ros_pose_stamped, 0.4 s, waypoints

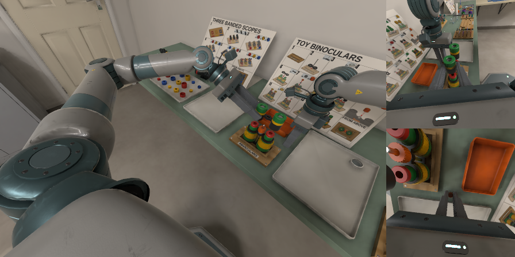R 623 -27 23, 0 0 -100, 98 -19 0, 15. L 559 111 148, 10 -86 -50, -99 -11 0, 33. Base. Camera 118 50 495, 53 41 -74, 61 -79 0
right_pose: {position: {x: 0.6233, y: -0.0265, z: 0.0230}, orientation: {x: -0.772, y: -0.636, z: 0.001, w: 0.002}}
right_gripper: {position: 0.0150}
left_pose: {position: {x: 0.5588, y: 0.1106, z: 0.1480}, orientation: {x: 0.645, y: -0.577, z: 0.373, w: 0.335}}
left_gripper: {position: 0.0330}
base: {forward: 0.0000, left: 0.0000, turn_left: 0.000}

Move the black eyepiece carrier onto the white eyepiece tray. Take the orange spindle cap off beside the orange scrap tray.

right_pose: {position: {x: 0.6233, y: -0.0263, z: 0.0131}, orientation: {x: -0.772, y: -0.636, z: -0.002, w: 0.001}}
right_gripper: {position: 0.0000}
left_pose: {position: {x: 0.5587, y: 0.1108, z: 0.1484}, orientation: {x: 0.644, y: -0.577, z: 0.374, w: 0.335}}
left_gripper: {position: 0.0000}
base: {forward: -0.0001, left: 0.0001, turn_left: 0.000}
